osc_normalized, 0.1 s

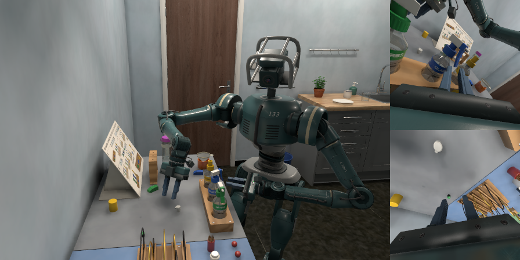R 552 -167 137, 41 4 -91, -13 99 -1, 36. L 289 -45 122, 26 -97 -2, -87 -24 44, 16. Base. Camera 1259 517 753, -74 -58 -33, -62 79 1

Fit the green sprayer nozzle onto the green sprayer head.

[0.131, -0.050, -0.093, 0.014, -0.060, -0.011, 0.35, 0.000, 0.000, 0.000, 0.000, 0.000, 0.000, 0.71, 0.000, 0.000, 0.000]
